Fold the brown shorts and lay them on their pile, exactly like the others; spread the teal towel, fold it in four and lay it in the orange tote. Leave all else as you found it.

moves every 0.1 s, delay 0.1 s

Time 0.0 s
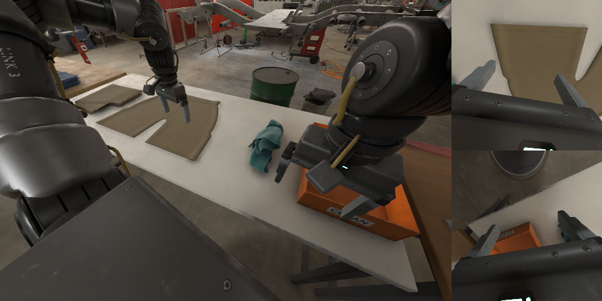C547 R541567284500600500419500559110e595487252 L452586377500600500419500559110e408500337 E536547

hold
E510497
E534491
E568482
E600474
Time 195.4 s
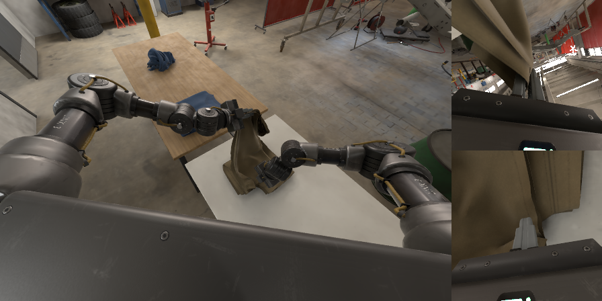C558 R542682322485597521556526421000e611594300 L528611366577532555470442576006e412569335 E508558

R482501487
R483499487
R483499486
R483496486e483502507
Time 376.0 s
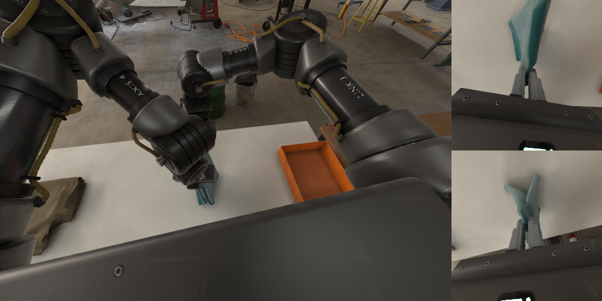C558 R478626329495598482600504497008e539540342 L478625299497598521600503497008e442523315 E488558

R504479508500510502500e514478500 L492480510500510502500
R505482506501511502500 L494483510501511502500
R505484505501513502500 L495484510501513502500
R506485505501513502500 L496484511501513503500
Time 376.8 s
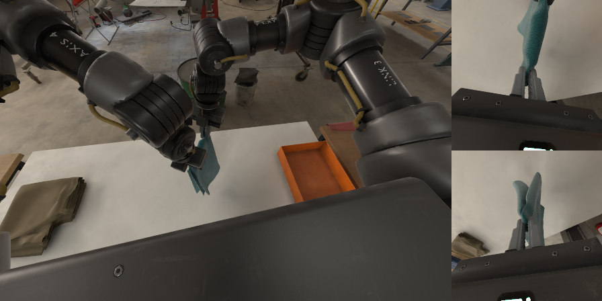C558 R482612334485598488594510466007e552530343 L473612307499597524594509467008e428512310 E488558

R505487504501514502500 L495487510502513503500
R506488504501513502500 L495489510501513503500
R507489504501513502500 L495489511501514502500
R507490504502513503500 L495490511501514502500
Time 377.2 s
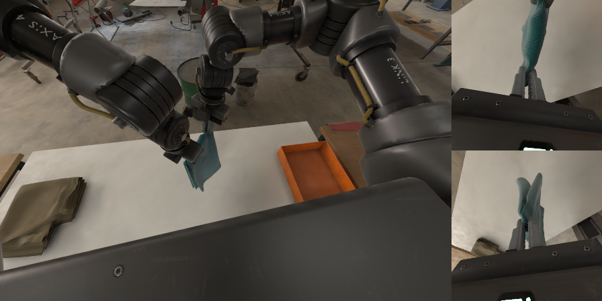C558 R484607336480598493586513450007e557528343 L471607312499597526586514450008e423508308 E488558

R506492504502514503500 L495491510502513502500
R506493504501513502500 L495493510502513503500
R508493503501513502500 L495494510501513502500
R508494503501514502500 L496495510501513502500
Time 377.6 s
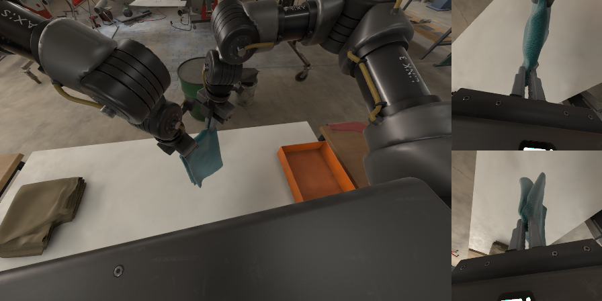C558 R487604338477597498575517436007e563527343 L469604316501596528575517436007e417507306 E488558

R507496503501513503500 L496496510501513502500e490498496
R506498503501511502500 L496498508501511502500e493497496
R505499501501508502500 L497499506501508502500e494500498
hold
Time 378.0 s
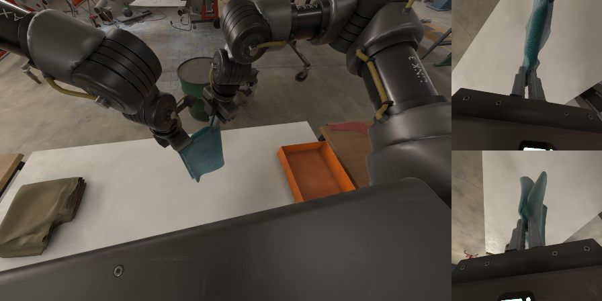C558 R490602339474596504564520426007e568527343 L468602319503596528564520426007e413507304 E488558

R501499500500502500500 L499499501
L500499500500501500500
hold
hold
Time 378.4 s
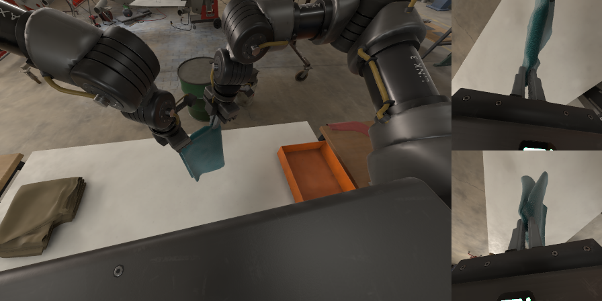C558 R490602339473596505561521424007e568527343 L467602320504596529561521424007e412507304 E488558

hold
B495500501
B485500503
B474500506
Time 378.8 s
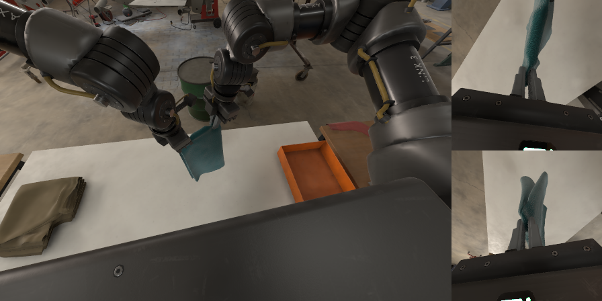C558 R490602338474596504561520424007e568527343 L468602320504596528561520424007e412507304 E488558

R501498495 B464500508
B455500510
B447499511
B441499513
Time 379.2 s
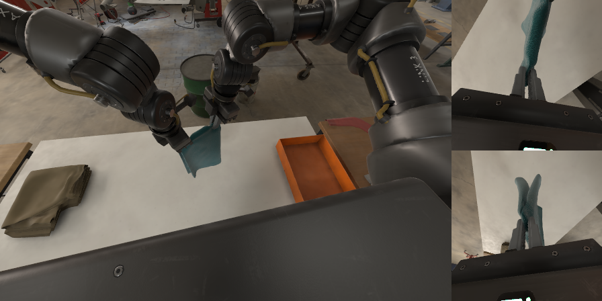C558 R490602339474596505561520424007e568527345 L468602320504596528561520424007e412507307 E488558

B436499512
B431499512
B429499514
B429499514
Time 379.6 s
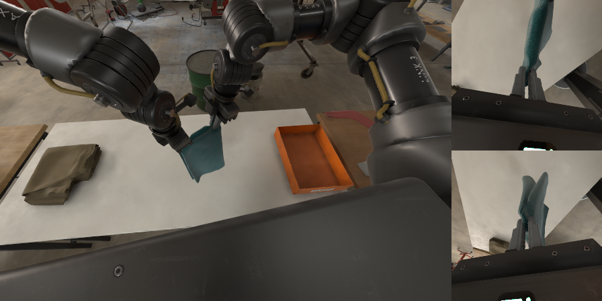C558 R490602339474596505561520424007e568527346 L468602320504596528561520424007e411507308 E488558

B430499514
B432499514
B437499513
B443499511
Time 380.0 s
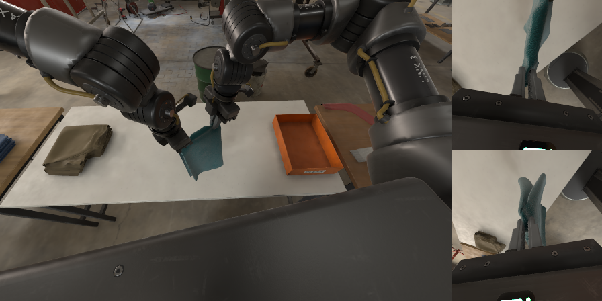C558 R490602339474596505561521423007e568527347 L467602320504596529561521423007e411507309 E488558

B449500509
L500500501500499500500 B458500507
B467500507
L499501503 B477500507
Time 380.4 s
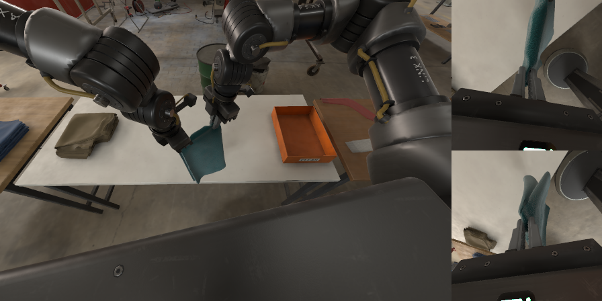C558 R490602339473596505561521423007e568527346 L467602320504596529561521424007e411507308 E488558

B488500503
B496500499
B500500492
B501500483
